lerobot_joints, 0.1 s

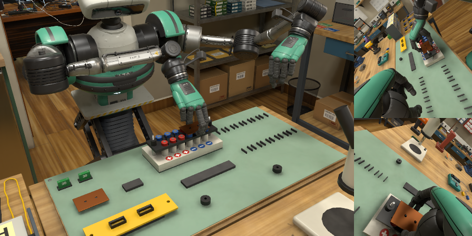R joints 112 17 -91 107 64 -87 90, 477 73 967, -1 2 -100, 100 3 -1, 46, tips 15 15 124, 24 76 125, 6 76 125, -10 42 56, -22 41 51. L joints 85 55 -38 74 103 -107 -54, 529 334 1063, 0 1 -100, -20 98 1, 11, tips 15 -29 124, 16 -65 126, 6 -43 74, -10 -40 66, -22 -39 60. Torso joints 195. Base. Camera 1207 -392 1475, -76 43 -49, 50 87 -3
{"right_j1.pos": 111.8, "right_j2.pos": 16.8, "right_j3.pos": -91.2, "right_j4.pos": 106.9, "right_j5.pos": 64.4, "right_j6.pos": -87.0, "right_j7.pos": 90.2, "right_grip.pos": 47, "right_thumb_x.pos": 14.9, "right_thumb_y.pos": 15.1, "right_thumb_z.pos": 124.5, "right_index_x.pos": 24.0, "right_index_y.pos": 75.5, "right_index_z.pos": 125.5, "right_middle_x.pos": 6.4, "right_middle_y.pos": 75.7, "right_middle_z.pos": 125.1, "right_ring_x.pos": -9.9, "right_ring_y.pos": 42.4, "right_ring_z.pos": 56.2, "right_little_x.pos": -21.7, "right_little_y.pos": 41.4, "right_little_z.pos": 51.2, "left_j1.pos": 85.2, "left_j2.pos": 55.0, "left_j3.pos": -37.5, "left_j4.pos": 74.5, "left_j5.pos": 103.2, "left_j6.pos": -106.7, "left_j7.pos": -54.2, "left_grip.pos": 11, "left_thumb_x.pos": 14.7, "left_thumb_y.pos": -28.7, "left_thumb_z.pos": 124.4, "left_index_x.pos": 15.6, "left_index_y.pos": -65.5, "left_index_z.pos": 125.5, "left_middle_x.pos": 6.2, "left_middle_y.pos": -43.2, "left_middle_z.pos": 74.1, "left_ring_x.pos": -9.9, "left_ring_y.pos": -40.4, "left_ring_z.pos": 65.6, "left_little_x.pos": -21.6, "left_little_y.pos": -38.6, "left_little_z.pos": 59.9, "t1.pos": 195.3, "forward.pos": 0.0, "left.pos": 0.0, "turn_left.pos": 0.0}

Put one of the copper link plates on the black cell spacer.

{"right_j1.pos": 111.8, "right_j2.pos": 16.8, "right_j3.pos": -91.2, "right_j4.pos": 106.9, "right_j5.pos": 64.5, "right_j6.pos": -87.0, "right_j7.pos": 90.1, "right_grip.pos": 51, "right_thumb_x.pos": 14.8, "right_thumb_y.pos": 13.0, "right_thumb_z.pos": 124.7, "right_index_x.pos": 24.2, "right_index_y.pos": 78.1, "right_index_z.pos": 125.6, "right_middle_x.pos": 6.7, "right_middle_y.pos": 78.2, "right_middle_z.pos": 125.3, "right_ring_x.pos": -9.9, "right_ring_y.pos": 41.4, "right_ring_z.pos": 56.2, "right_little_x.pos": -21.0, "right_little_y.pos": 40.5, "right_little_z.pos": 51.9, "left_j1.pos": 85.2, "left_j2.pos": 55.0, "left_j3.pos": -37.5, "left_j4.pos": 74.4, "left_j5.pos": 103.2, "left_j6.pos": -106.7, "left_j7.pos": -54.2, "left_grip.pos": 11, "left_thumb_x.pos": 14.8, "left_thumb_y.pos": -28.8, "left_thumb_z.pos": 124.4, "left_index_x.pos": 15.4, "left_index_y.pos": -64.5, "left_index_z.pos": 125.5, "left_middle_x.pos": 6.1, "left_middle_y.pos": -43.2, "left_middle_z.pos": 74.3, "left_ring_x.pos": -10.0, "left_ring_y.pos": -40.5, "left_ring_z.pos": 65.5, "left_little_x.pos": -21.1, "left_little_y.pos": -38.9, "left_little_z.pos": 59.5, "t1.pos": 195.3, "forward.pos": 0.1, "left.pos": 0.1, "turn_left.pos": 0.0}
